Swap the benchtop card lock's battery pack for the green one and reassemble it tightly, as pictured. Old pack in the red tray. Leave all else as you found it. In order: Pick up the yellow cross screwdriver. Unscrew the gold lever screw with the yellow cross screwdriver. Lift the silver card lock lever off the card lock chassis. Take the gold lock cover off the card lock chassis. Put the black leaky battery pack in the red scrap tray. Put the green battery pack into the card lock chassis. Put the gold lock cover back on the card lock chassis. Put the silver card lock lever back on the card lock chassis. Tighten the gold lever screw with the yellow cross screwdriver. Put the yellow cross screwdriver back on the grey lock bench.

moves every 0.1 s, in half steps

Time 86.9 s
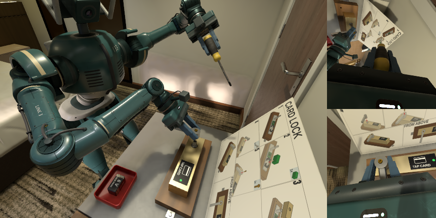C536 R533602351571565472463500407031e443576311 L546544398535559427580441490029e524541508

R502520493
R499514499500500500500
hold
hold
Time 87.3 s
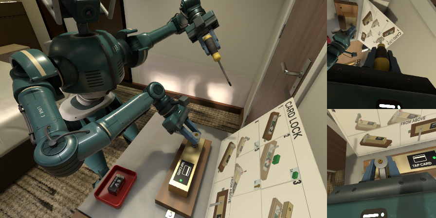C536 R533605350570564470461500408031e443577312 L546544398534559427580441490029e524541508

hold
R501502501
R501506501499502501500
R501512501
R500514500
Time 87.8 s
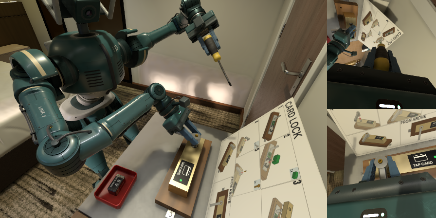C536 R533607350570565469460499408031e444578312 L546544398535559427580441490029e524541508

R497514500
R497516500
R500512500
R500510500
